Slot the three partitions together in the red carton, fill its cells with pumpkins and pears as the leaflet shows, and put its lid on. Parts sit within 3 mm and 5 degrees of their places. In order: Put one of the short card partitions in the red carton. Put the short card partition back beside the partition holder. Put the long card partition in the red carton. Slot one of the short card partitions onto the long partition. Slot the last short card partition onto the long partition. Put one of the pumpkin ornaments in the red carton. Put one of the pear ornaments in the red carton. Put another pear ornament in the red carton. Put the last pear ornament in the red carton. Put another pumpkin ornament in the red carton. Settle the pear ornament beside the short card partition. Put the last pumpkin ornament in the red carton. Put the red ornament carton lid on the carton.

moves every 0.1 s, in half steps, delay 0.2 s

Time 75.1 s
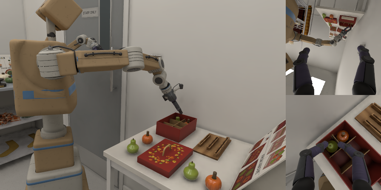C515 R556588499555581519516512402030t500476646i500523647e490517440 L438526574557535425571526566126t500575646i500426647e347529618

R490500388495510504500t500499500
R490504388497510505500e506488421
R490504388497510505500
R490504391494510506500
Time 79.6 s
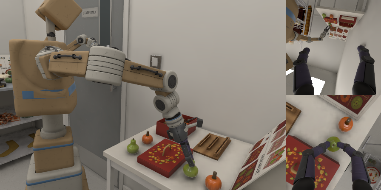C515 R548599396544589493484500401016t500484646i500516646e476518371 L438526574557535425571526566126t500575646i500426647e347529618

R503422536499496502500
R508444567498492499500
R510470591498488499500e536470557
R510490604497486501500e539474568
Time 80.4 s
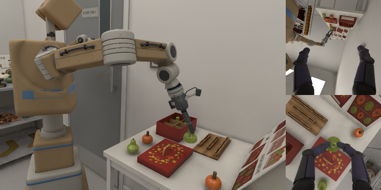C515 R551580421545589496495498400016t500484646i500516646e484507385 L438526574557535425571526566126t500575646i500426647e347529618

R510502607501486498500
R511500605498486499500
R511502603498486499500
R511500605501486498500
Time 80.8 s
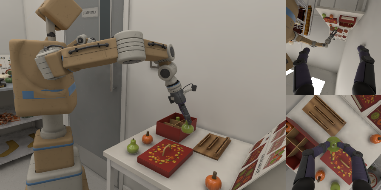C515 R554581447546589501506498400016t500484646i500516646e491507407 L438526574557535425571526566126t500575646i500426647e347529618

R511500603501486498500
R510500600499486497500
R509502590499488497500
R506498570501490498500
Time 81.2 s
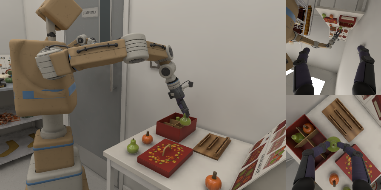C515 R556581469545589505516497401016t500484646i500516646e491508427 L438526574557535425571526566126t500575646i500426647e347529618

R504498546501494498500
R503498520
R499498506501498498500
hold
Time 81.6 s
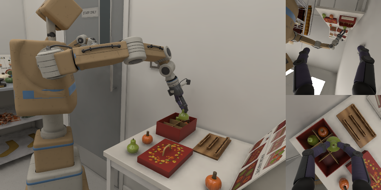C515 R558582484546589507522497402016t500484646i500516646e489510439 L438526574557535425571526566126t500575646i500426647e347529618

hold
hold
hold
R498498495
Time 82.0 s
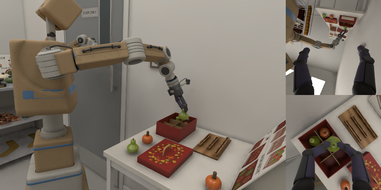C515 R558582484546588508523497403016t500484646i500516646e489510439 L438526574557535425571526566126t500575646i500426647e347529618

R498498492
hold
hold
hold
R498516499497500501500
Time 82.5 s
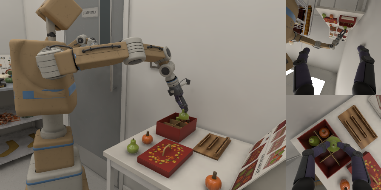C515 R558582483546588508523497403016t500484646i500516646e490510439 L438526574557535425571526566126t500575646i500426647e347529618

R498534499496500502500
R498550499
R497556498499500502500
R498558496
R498552496
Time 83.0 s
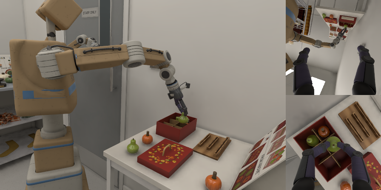C515 R558589484545589506523496403016t500484646i500516646e489514442 L438526574557535425571526566126t500575646i500426647e347529618

R498542496
R497530498
R497514498
Rt500507497i500490497
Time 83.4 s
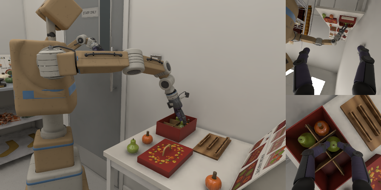C515 R558600484544590506523495403016t500484646i500516646e490522443 L438526574557535425571526566126t500575646i500426647e347529618

R496500495t500502499i500497499
Rt500499500i500501500
Rt500497500i500503500
hold
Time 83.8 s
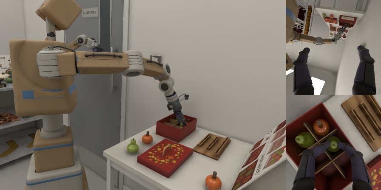C515 R558602484545589506523495403018t500484646i500518647e490523443 L438526574557535425571526566126t500575646i500426647e347529618

Rt500498500
hold
R498496496
hold
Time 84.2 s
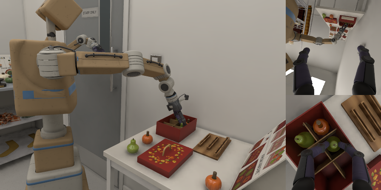C515 R558603484544589506523495403023t500481646i500520647e490523443 L438526574557535425571526566126t500575646i500426647e347529618

hold
R498478496
R496458495
R491438492
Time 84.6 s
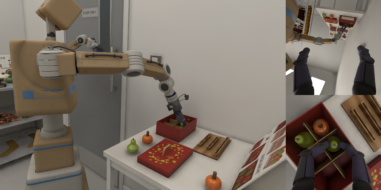C515 R558602484544589506523495403023t500481646i500520647e490523443 L438526574557535425571526566126t500575646i500426647e347529618

R483430486499502502500t500499500i500499500
R460442466499502506500
R436466447499502511500t500494500i500505500
R422488435499502513500
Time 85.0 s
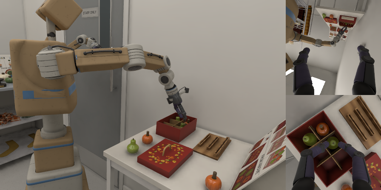C515 R556590482544590506522495403023t500480646i500520647e491513436 L438526574557535425571526566126t500575646i500426647e347529618

R417500432499502513500
R415504431498502515500e499486421
R417506432498502515500e493478432
R417506432498502515500e489480434
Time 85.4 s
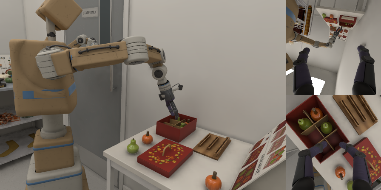C515 R542587471538592505522496402033t500475646i500524647e492509421 L438526574557535425571526566126t500575646i500426647e347529618

R413506430498502515500e486482435
R415506431498502515500e483482440
R415506431498504515500e482488439
R415508431500504516500e480500438
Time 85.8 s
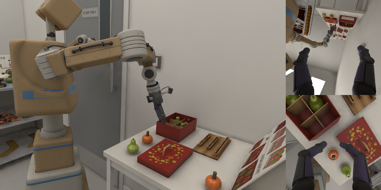C515 R523589456529596504521498402034t500474646i500525647e489504403 L438526574557535425571526566126t500575646i500426647e347529618

R415508431500502516500e476496438
R419506436498502515500e475492447
R423504440498502512500e476498449
R442504453499502511500e481504461
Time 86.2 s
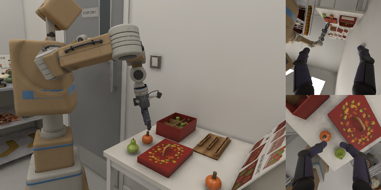C515 R508590443521598504519499402034t500474646i500525647e485503392 L438526574557535425571526566126t500575646i500426647e347529618

R459504467500502509500
R478502483
hold
R497498498499500502500
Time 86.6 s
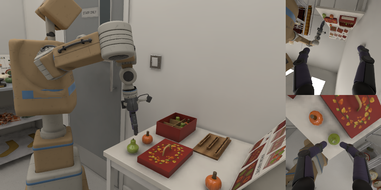C515 R495591433515599503518500402034t500474646i500525647e480503382 L438526574557535425571526566126t500575646i500426647e347529618

hold
R498500499
R501512498
R503528499500498500500
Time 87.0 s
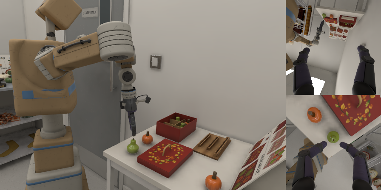C515 R494591433514599502518500402034t500474646i500525647e481503382 L438526574557535425571526566126t500575646i500426647e347529618

R501538498
R499538497t500505500i500495500
R498534499500500500500
R498528499t500505500i500495500
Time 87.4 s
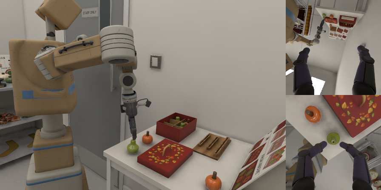C515 R495597433513599502519500402034t500474646i500525647e482506383 L438526574557535425571526566126t500575646i500426647e347529618

R498516499t500505500i500495500
Rt500505500i500495500
Rt500505500i500495500
Rt500501500i500498500
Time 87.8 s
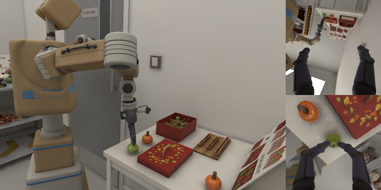C515 R495603433513599502519499402021t500482646i500519647e484510385 L438526574557535425571526566126t500575646i500426647e347529618

Rt500503498i500494497
Rt500507497i500489495
Rt500509497i500487495
Rt500509497
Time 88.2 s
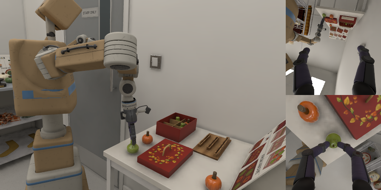C515 R495603433513599502519500402017t500483646i500516646e484510384 L438526574557535425571526566126t500575646i500426647e347529618

R498498499
R499498502
hold
hold
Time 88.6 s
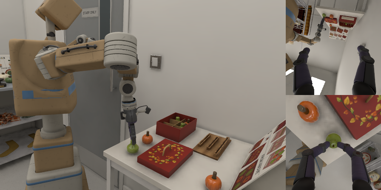C515 R495603434513599502519500402016t500484646i500516646e484510385 L438526574557535425571526566126t500575646i500426647e347529618

hold
R498480496
R498458496
R498436499
R502422501
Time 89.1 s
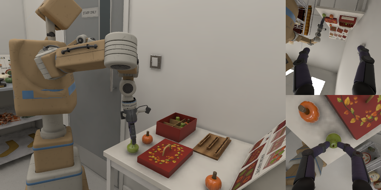C515 R495601433513599502519500402016t500484646i500516646e483508384 L438526574557535425571526566126t500575646i500426647e347529618

R510416510e484446507
R521422524499498502500e488436525
R541446546501494503500e505450549
R558470563502492504500e520472566
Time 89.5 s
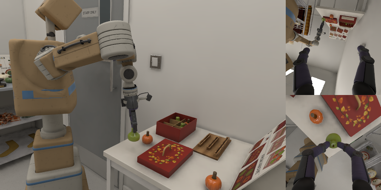C515 R496587434514599502519500402016t500484646i500516646e480501383 L438526574557535425571526566126t500575646i500426647e347529618

R567488572502492504500
R569498573502492504500
R570502574503490502500
R569504573504490500500
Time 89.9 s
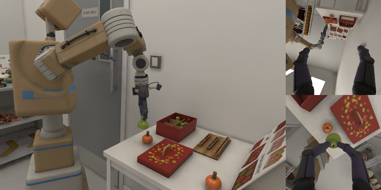C515 R507579447510599504523501403016t500484646i500516646e483494396 L438526574557535425571526566126t500575646i500426647e347529618

R569504576504492500500
R570504574502492501500
R568504571502492501500
R560504564502492501500
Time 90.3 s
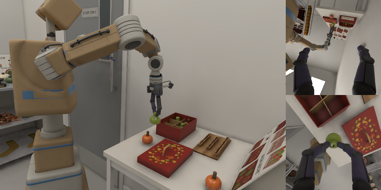C515 R524581466507600506530504405016t500484646i500516646e488497421 L438526574557535425571526566126t500575646i500426647e347529618

R546502549503494499500
R531500534503496499500
R517500514
hold
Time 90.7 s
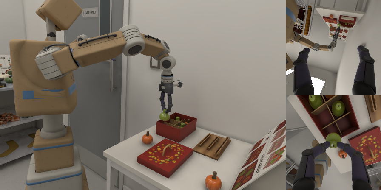C515 R534581478505600507535505406016t500484646i500516646e487501438 L438526575557535425571526566126t500575646i500426647e347529618

hold
R496498495501500498500
hold
hold
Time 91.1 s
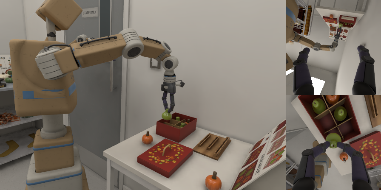C515 R537582480505600508535506407016t500484646i500516646e486503442 L438526574557535425571526566126t500575646i500426647e347529618

R498498496
hold
R498508496
R498524496
R498542496
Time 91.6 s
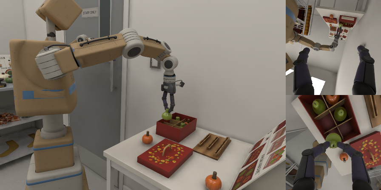C515 R537582480505600508535506407016t500484646i500516646e487504442 L438526574557535425571526566126t500575646i500426647e347529618

R498554496500500500500
R495560497
R497556498
R498548496
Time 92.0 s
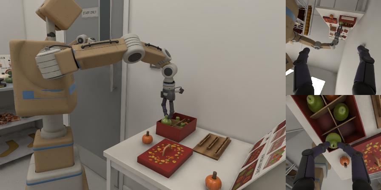C515 R537593480505600508535506407016t500484646i500516646e488510442 L438526574557535425571526566126t500575646i500426647e347529618

R498538496e504540509
R498522496
hold
Rt500504498i500494498
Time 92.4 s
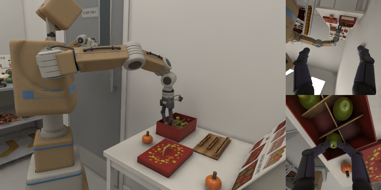C515 R537602480505600508535506407016t500484646i500516646e489516443 L438526574557535425571526566126t500575646i500426647e347529618

Rt500500501i500500501
Rt500498500i500502500
Rt500497500i500503500
Rt500498499
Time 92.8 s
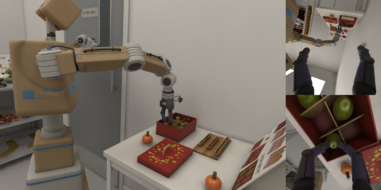C515 R537602480505600508535506407019t500482646i500517647e489516442 L438526574557535425571526566126t500575646i500426647e347529618

hold
hold
hold
hold
